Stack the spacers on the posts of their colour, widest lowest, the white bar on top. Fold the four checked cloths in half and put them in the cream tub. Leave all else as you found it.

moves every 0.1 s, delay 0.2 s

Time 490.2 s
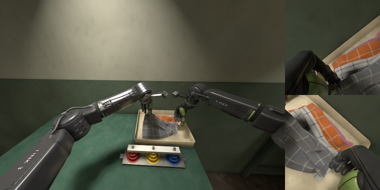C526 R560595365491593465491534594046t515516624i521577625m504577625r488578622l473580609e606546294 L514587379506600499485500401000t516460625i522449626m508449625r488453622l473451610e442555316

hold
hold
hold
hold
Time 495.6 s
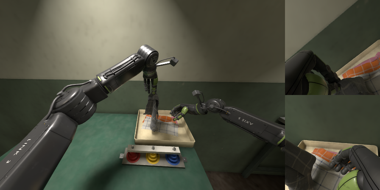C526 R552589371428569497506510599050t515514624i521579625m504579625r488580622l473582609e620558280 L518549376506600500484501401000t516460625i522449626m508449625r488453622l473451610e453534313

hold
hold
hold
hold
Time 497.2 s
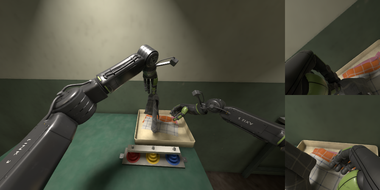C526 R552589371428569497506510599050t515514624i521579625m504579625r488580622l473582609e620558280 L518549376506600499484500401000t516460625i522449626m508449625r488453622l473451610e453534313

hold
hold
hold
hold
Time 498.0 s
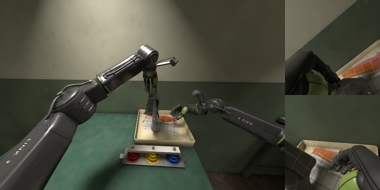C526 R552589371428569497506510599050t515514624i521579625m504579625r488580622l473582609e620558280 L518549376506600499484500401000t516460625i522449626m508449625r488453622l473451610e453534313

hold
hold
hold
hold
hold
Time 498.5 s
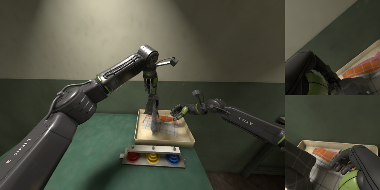C526 R552589371428569497506510599050t515514624i521579625m504579625r488580622l473582609e620558280 L518549376506600499484500401000t516460625i522449626m508449625r488453622l473451610e453534313

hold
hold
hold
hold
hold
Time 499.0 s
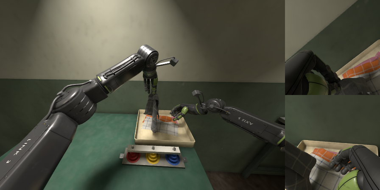C526 R552589371428569497506510599050t515514624i521579625m504579625r488580622l473582609e620558280 L518549376506600499484500401000t516460625i522449626m508449625r488453622l473451610e453534313

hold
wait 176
Rt500495500i500505500m500505500r500505500l500505500 L499498499500502500500
R498498499500499501500t500494500i500506500m500506500r500506500l501503500 L499497498501505500500
R498498499500498502500l500503500 L498497498501507500500
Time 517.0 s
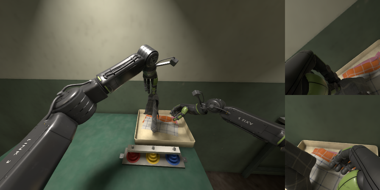C526 R552589371428569497506510599050t515514624i521579625m504579625r488580622l473582609e620558280 L518549376506600499483500401000t516460625i522449626m508449625r488453622l473451610e453534313

R498499499501497503500l500502500 L498497498501508501500
R497499499501497503500 L498496498501510501500
R497498499501497503500 L498495497501511500500
R497497499501497503500 L497495497501512500500
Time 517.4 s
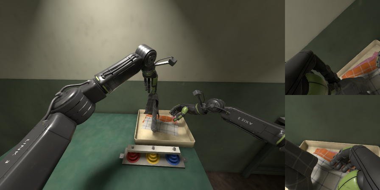C526 R552588371426567495502509600061t515509624i521585625m504585625r488585622l473587609e620560281 L518548376505600500473501404000t516460625i522449626m508449625r488453622l473451610e451534313

R497498499501496504500 L497495497500513501500
R497498499501496504500 L498495497501514501500
R497498500501496504500 L499495496501515501500
R496498499501496504500 L498495496501515501500
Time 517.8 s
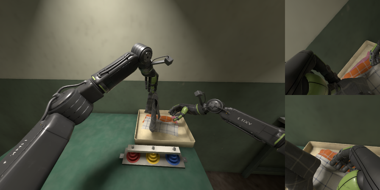C526 R551588371423563492496508600061t515509624i521585625m504585625r488586622l473588609e619562281 L518547375504600500455502411000t516460625i522449626m508449625r488453622l473451610e450535314

R496498499501496504500 L497494497501515500500
R496498499501495504500 L497494497501515501500
R497497500501495505500 L497494497501515501500
R497498499501496504500 L498495496501514501500
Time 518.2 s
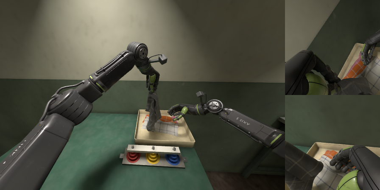C526 R549587371420559488489506599061t515509624i521585625m504585625r488586622l473588609e618565282 L517545374503600501436503423000t515460625i522449626m508449625r488453622l473451610e449535314

R497498499501496504500 L498495496501514501500
R496498499501496504500 L498495496501514501500
R497498499501496504500 L498494497501514500500
R497498499501497503500 L498495497501513500500
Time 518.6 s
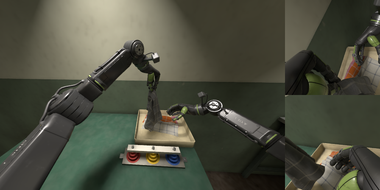C526 R548587371417554483482504598061t515509624i521585625m504585625r488586622l473588609e616568284 L517543373501600502421502439000t515459625i522449626m508448625r488453622l473451610e451535314

R497498499501497503500 L498496497501511501500
R497498499501497503500 L498496497501510501500
R497498500500497503500 L498496497501509500500
R497499499500498502500 L498497497501508500500
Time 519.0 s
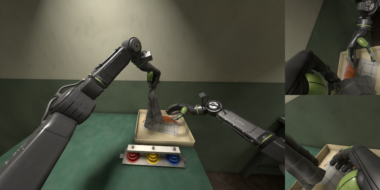C526 R547586371416550480477501597061t515509624i521585625m504585625r488586622l473588609e615570285 L517542372501600503411502455000t515459625i522449626m508448625r488453622l473451610e453533313

L498497498501506501500
R499498499501499501500
L499498498500501500500
R499499499500500500500
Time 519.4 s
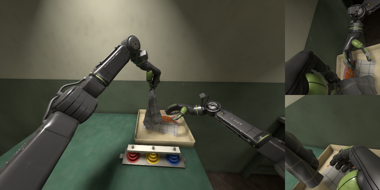C526 R547586371415547478475500597061t515509624i521585625m504585625r488586622l473588609e614571286 L516541372500600504407502464000t515459625i522449626m508448625r488453622l473451610e455532312

hold
hold
hold
hold
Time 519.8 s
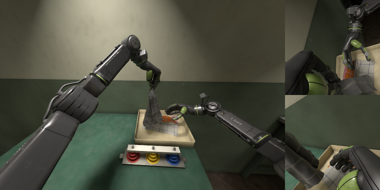C526 R547586371415547477474500597061t515509624i521585625m504585625r488586622l473588609e614572286 L516541372500600504406502465000t515459625i522449626m508448625r488453622l473451610e455532312

hold
L498499498
hold
hold
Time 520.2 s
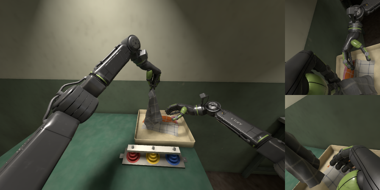C526 R547586371415547477474500597061t515509624i521585625m504585625r488586622l473588609e614572286 L516541372500600504407502465000t515459625i522449626m508448625r488453622l473451610e455532312

hold
hold
hold
hold
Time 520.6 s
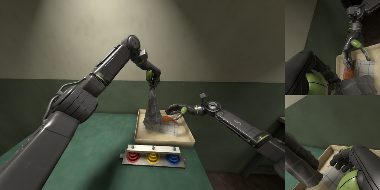C526 R547586371415547477474500597061t515509624i521585625m504585625r488586622l473588609e614572286 L516541372500600504407502464000t515459625i522449626m508448625r488453622l473451610e455532312

hold
hold
hold
hold
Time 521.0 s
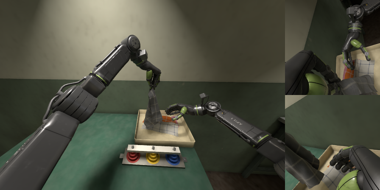C526 R547586371415547477474500597061t515509624i521585625m504585625r488586622l473588609e614572286 L516541372500600504407502464000t515459625i522449626m508448625r488453622l473451610e455532312

hold
hold
hold
hold
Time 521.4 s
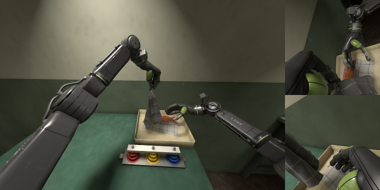C526 R547586371415547477474500597061t515509624i521585625m504585625r488586622l473588609e614572286 L516541372500600504407502464000t515459625i522449626m508448625r488453622l473451610e455532312

hold
hold
hold
hold
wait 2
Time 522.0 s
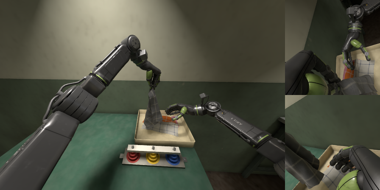C526 R547586371415547477474500597061t515509624i521585625m504585625r488586622l473588609e614572286 L516541372500600504407502464000t515459625i522449626m508448625r488453622l473451610e455532312

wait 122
R499497498500502500500t500506500i500494500m500492500r500492500l500492500 L499499498500498500500
R499496497500505500500m500489500r500489500l500489500 L499499498500495499500
R499495496500507500500m500495500r500495500 L499499499500493499500
R499493495500508500500t500504500i500495500m500496500r500496500l500497499 L498498499500492499500
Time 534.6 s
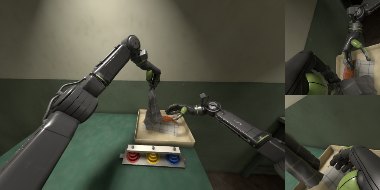C526 R547586371414547479477500597055t515511624i521582625m504581625r488582622l473583610e615571284 L516541372500600504407502462000t515459625i522449626m509448625r488453622l473451610e454532313

R499492494500509500500t500504500i500495500 L498498499500491499500e493498500
R499492494500511500500t500504500 L498498500499490499500
R499492494500512500500i500499500 L499498500499489499500
R499492493500512500500t501513498i499494499m500496499 L499498499500487498500
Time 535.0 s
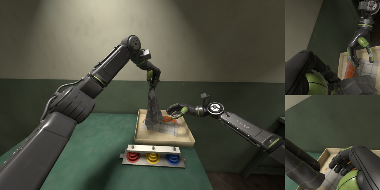C526 R547583369412547490489500599044t515516624i521576625m504575625r488576622l473577609e620568279 L516540372501600504413503451000t515460625i522449626m508448625r488453622l473451610e451532313

R498491493500513500500t500504500i500498500m500499500 L499498499500487498500
R497490492500514500500t501512498i500494499m500497499 L498498500500486499500
R497490492500514500500t499494501i500503501m500502501 L498497500500486499500
R497491492500513500500 L499497499500486499500
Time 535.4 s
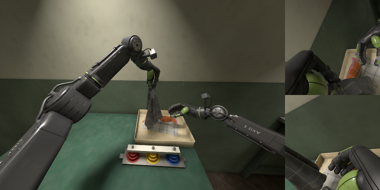C526 R546580368412547508509500600033t516524624i521572625m504573625r488575622l473577609e625561273 L516540372502600503424504435000t515460625i522449626m508448625r488453622l473451610e449532313

R496491492500514500500t499492501 L499498500499486499500
R495490492500515500500 L499498500499485498500
R496489493500516500500 L499497500500484498500
R495489494500516501500 L498497500500484499500
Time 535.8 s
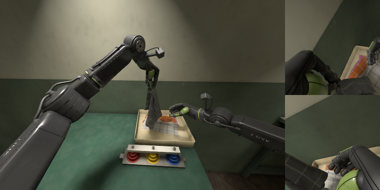C526 R545577365415547526529500596039t515520624i521574626m504574625r488575622l473577609e627557270 L516539373503600503440504420000t515460625i522449626m508449625r488453622l473451610e448531313

R494489494501516501500 L499498499499485499500
R494489493501516500500 L499498499499485499500
R494489493500516500500 L499497500500484499500
R493490494500515500500 L498497500500484498500
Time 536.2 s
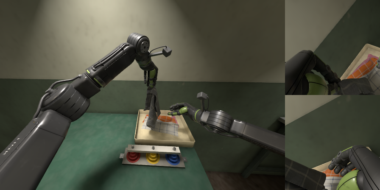C526 R544573363424546545551500586040t515519624i521574626m504574625r488575622l473577609e625560273 L516539373505600502460504408000t515460625i522449626m508449625r488453622l473451610e450530312

R493491494500515500500 L499498500500485498500
R493491494500514500500 L499498500499486499500
R493491494500513500500 L499498499499487499500e508492497
R493492495500513500500 L499497499500487499500
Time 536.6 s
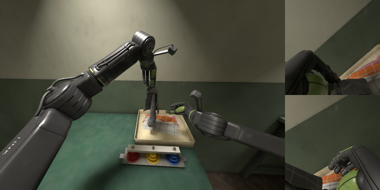C526 R542569362436546561569500572040t515519624i521574626m504574625r488575622l473577609e620559280 L516538374507600503483504402000t515460625i522449626m508449625r488453622l473451610e453528311

R493493495501512500500 L498497499500488499500
R493494495500511500500 L498498500500489499500
R494494496500510500500 L499498500500490499500
R495494497500509500500 L499498499500491499500
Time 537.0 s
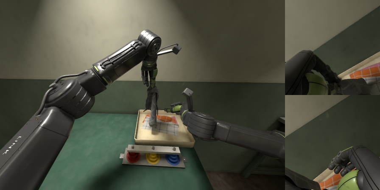C526 R540566360448545573581500558040t515519624i521574626m504574625r488575622l473577609e613558289 L516538374508600504501504400000t515460625i522449626m508449625r488453622l473451610e455526310

R496495497500508500500 L499498499500493500500
R496495497500506500500e489492510 L499499499500494500500e506495497
R497497498500504500500e494491505 L499499499500496500500
Re498497502
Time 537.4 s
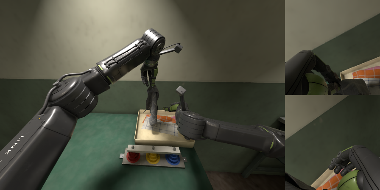C526 R539564359459545579589500546040t515519624i521574626m504574625r488575622l473577609e607556294 L516537374508600504515503401000t516460625i522449626m508449625r488453622l473451610e458524309

hold
hold
hold
L498499499500500499500
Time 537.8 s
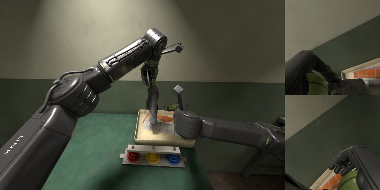C526 R539564359460545580589500545040t515519624i521574626m504574625r488575622l473577609e607555294 L516537374508600505516503401000t516460625i522449626m508449625r488453622l473451610e459524309

hold
R498499498
hold
R498499499
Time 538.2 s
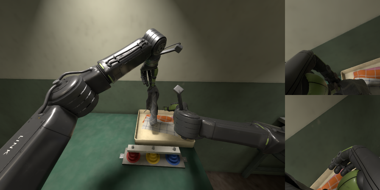C526 R539564359460545580589500545040t515519624i521574626m504574625r488575622l473577609e607555294 L516537375508600504516503401000t516460625i522449626m508449625r488453622l473451610e458524309

hold
hold
hold
hold
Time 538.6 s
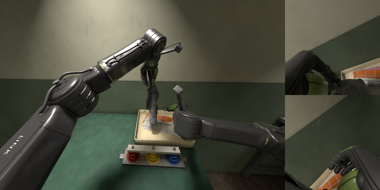C526 R539564359460545580589500545040t515519624i521574626m504574625r488575622l473577609e606555295 L516537374508600504516503401000t516460625i522449626m508449625r488453622l473451610e458524309

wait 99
R498502501t500502500i500499500m500499500r500496500l500496500
R497506504t501511498i500494499m500497499e498497501
R497510506500501500500t500504500i500496500m500496500e497495502
R497513508500502500500t501513498i500493499m500496499e494499504
R496515509t500497501i500501500m500501500
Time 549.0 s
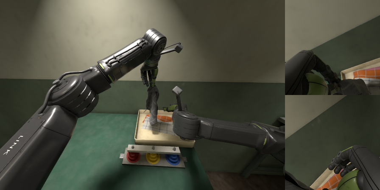C526 R538566360460545580589500545032t515525624i521571625m504573625r488572622l473574609e606554295 L516537374508600504516503401000t516460625i522449626m508449625r488453622l473451610e458524309

R495516510500501500500i500501500m500499500
R495516510500502500500e492503505
R495517510m500499500e491498506
R495515509501501499500e493499505
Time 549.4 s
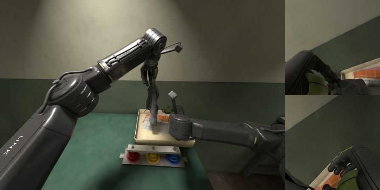C526 R537573365462545580590500543031t515525624i521570625m504571625r488571622l473573609e603556297 L516537374508600504516503401000t516460625i522449626m508449625r488453622l473451610e458523309

R496514508500501499500e493503505
R497511507500501500500e494502504
R497507505500501500500e496499503
R498503502e497498502
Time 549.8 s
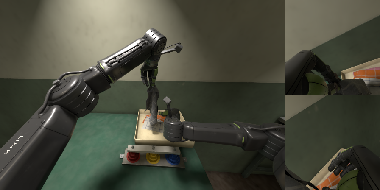C526 R536580369464546581591500541032t515523624i521570625m504570625r488571622l473573609e600556299 L516537374508600504516503401000t516460625i522449626m508449625r488453622l473451610e459523309

hold
hold
hold
hold
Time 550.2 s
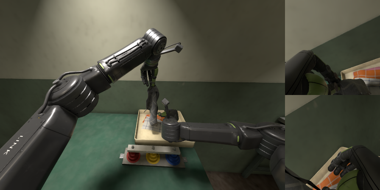C526 R535582371464545582592500540032t515523624i521570625m504570625r488571622l473573609e599556300 L516537374508600504516503401000t516460625i522449626m508449625r488453622l473451610e458524309

hold
R500499499
hold
hold
hold
hold
R499498499
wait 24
R497499500
R495498502
R494497504
R492497505
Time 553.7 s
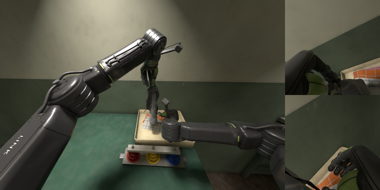C526 R535581371464545582592500540032t515523624i521570625m504570625r488571622l473573609e598556300 L516537374508600504516503401000t516460625i522449626m508449625r488453622l473451610e458524309

R491497506
R492497507
R494497509
R496498510500500501500
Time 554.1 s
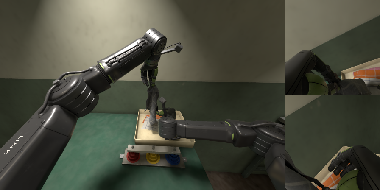C526 R532581374464546582592500540032t515523624i521570625m504570625r488571622l473573609e595555302 L516537374508600504516503401000t516460625i522449626m508449625r488453622l473451610e458524309

R497499511
R498499510
R499499509
R500499508
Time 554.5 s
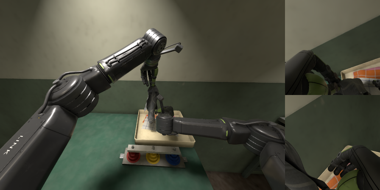C526 R531581379464545581592500540032t515523624i521570625m504570625r488571622l473573609e593556303 L516537374508600504516503401000t516460625i522449626m508449625r488453622l473451610e458524309

R500500507
R500500505
R500499502
hold
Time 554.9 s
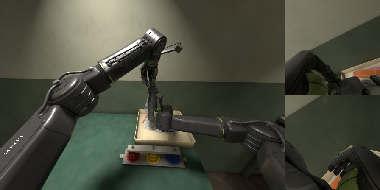C526 R531581382464545582592500540032t515523624i521570625m504570625r488571622l473573609e592556303 L516537374508600504516503401000t516460625i522449626m508449625r488453622l473451610e458524309

hold
hold
hold
hold
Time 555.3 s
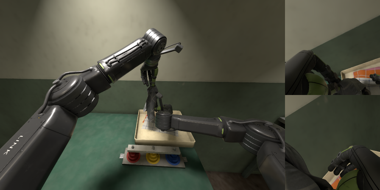C526 R531581383464545582592500540032t515523624i521570625m504570625r488571622l473573609e592556303 L516537374508600504516503401000t516460625i522449626m508449625r488453622l473451610e458524309

hold
hold
hold
hold
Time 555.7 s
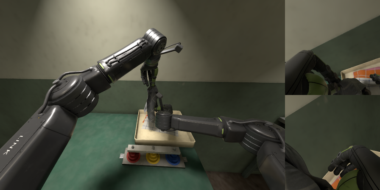C526 R531581383464545582592500540032t515523624i521570625m504570625r488571622l473573609e592556303 L516537374508600504516503401000t516460625i522449626m508449625r488453622l473451610e458524309

hold
hold
hold
hold
hold
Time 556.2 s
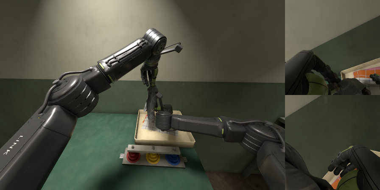C526 R531581383464545582592500540032t515523624i521570625m504570625r488571622l473573609e592556303 L516537374508600504516503401000t516460625i522449626m508449625r488453622l473451610e458524309

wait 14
R500499500500498500500
R501499501500496500500
R502499502500495500500
R503499502500494499500
R503499502501493499500
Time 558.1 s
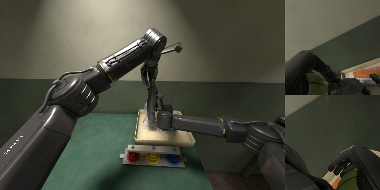C526 R531581383461545580590501544032t515523624i521570625m504570625r488571622l473573609e595556302 L516537374508600504516503401000t516460625i522449626m508449625r488453622l473451610e458524309

R503499502501493500500
R502500501500494500500
R502500500500495500500
hold
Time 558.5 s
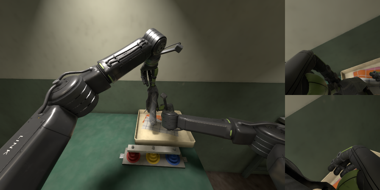C526 R533581385454545576585500552032t515523624i521570625m504570625r488571622l473573609e599556300 L516537374508600504516503401000t516460625i522449626m508449625r488453622l473451610e458524309

hold
hold
hold
hold
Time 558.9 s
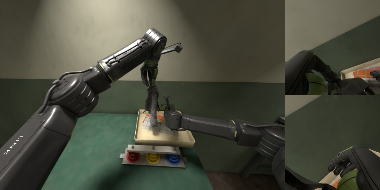C526 R533581385451545575583500555032t515523624i521570625m504570625r488571622l473573609e600556299 L516537374508600504516503401000t516460625i522449626m508449625r488453622l473451610e458524309

hold
hold
hold
hold
